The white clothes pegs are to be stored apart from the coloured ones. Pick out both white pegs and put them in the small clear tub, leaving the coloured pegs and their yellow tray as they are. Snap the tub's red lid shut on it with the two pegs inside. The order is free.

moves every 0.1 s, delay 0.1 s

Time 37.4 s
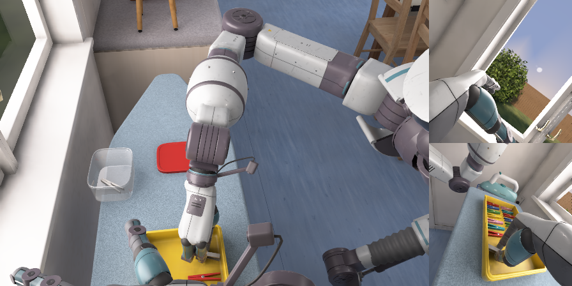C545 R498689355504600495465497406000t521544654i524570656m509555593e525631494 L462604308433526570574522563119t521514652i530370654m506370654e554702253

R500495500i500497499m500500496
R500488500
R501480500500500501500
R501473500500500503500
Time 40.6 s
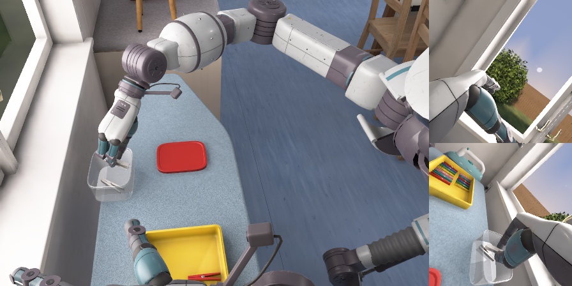C545 R441674411477597494462485409000t521544653i524571655m509555587e544633516 L462604308433526570574522563119t521514652i530370654m506370654e555701253

R493521499499500486500
R496527499500500493500e493508493
R498526500500500498500e496507497
R500521500e498506499
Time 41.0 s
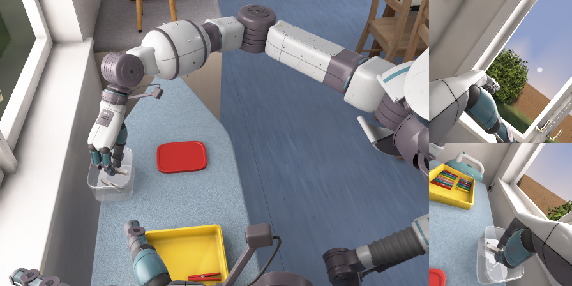C545 R439682411496600492460491409000t521544653i524571655m509555587e537636509 L461604308433526570574522563119t521514652i530370654m506370654e555701253

R500512500
hold
hold
hold
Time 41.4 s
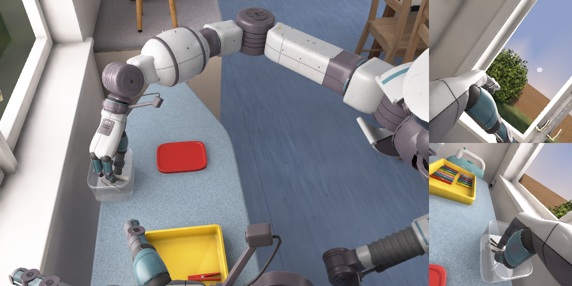C545 R439688411496600492460491409000t521544653i524571655m509555587e537637509 L461604308433526570574522563119t521514652i530370654m506370654e555702253

hold
Rt501502500i500497499m500500499
Rt500501500i500499500m500500499
Rt500499500i500501500m500500501
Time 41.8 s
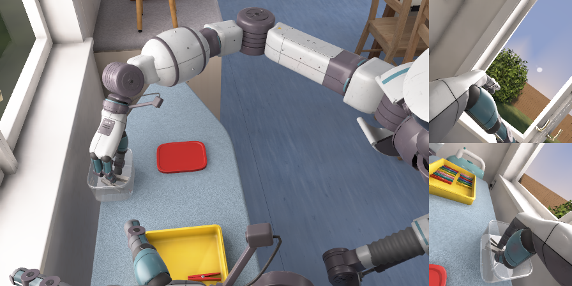C545 R439688411496600492460491409000t521544653i524571655m509555587e537637509 L462604308433526570574522563119t521514652i530370654m506370654e555702253

Rm500500501
Rt500499500i500501500
Rt500499500i500501500
Rt500497500i499504500
